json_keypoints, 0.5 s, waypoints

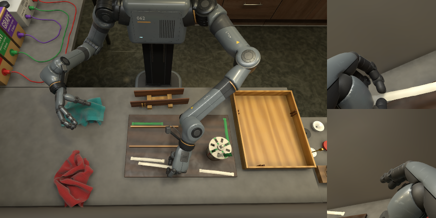R 524 -311 188, 36 81 -47, 92 -23 32, 96, tips 17 -13 122, 29 106 123, 6 107 125, -18 107 121. L 727 65 79, 12 -36 -93, -99 0 -13, 1, tips 17 -32 108, 25 -56 109, 6 -45 65, -14 -43 57. Base. Camera 843 26 945, -41 1 -91, -1 100 2
{"right": {"points": [480.8, -407.5, 243.9, 470.5, -297.4, 169.7, 577.3, -323.8, 206.2], "thumb": [16.8, -12.7, 121.9], "index": [29.1, 105.9, 123.5], "middle": [5.6, 107.0, 124.6], "ring": [-18.0, 106.8, 121.1]}, "left": {"points": [713.1, 107.9, 190.0, 716.9, 64.7, 77.6, 738.1, 64.7, 80.3], "thumb": [17.3, -32.3, 107.9], "index": [24.7, -55.5, 109.3], "middle": [5.6, -44.9, 65.3], "ring": [-13.5, -42.5, 57.5]}, "base": [0.0, 0.0, 0.000]}

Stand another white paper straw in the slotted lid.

{"right": {"points": [480.8, -407.6, 244.0, 470.5, -297.5, 169.6, 577.4, -323.9, 206.2]}, "left": {"points": [633.7, 152.6, 272.7, 666.5, 131.3, 158.9, 682.8, 122.7, 166.9], "thumb": [18.2, -37.6, 105.8], "index": [24.7, -51.9, 107.2], "middle": [5.6, -45.0, 65.2], "ring": [-13.3, -42.8, 57.4]}}
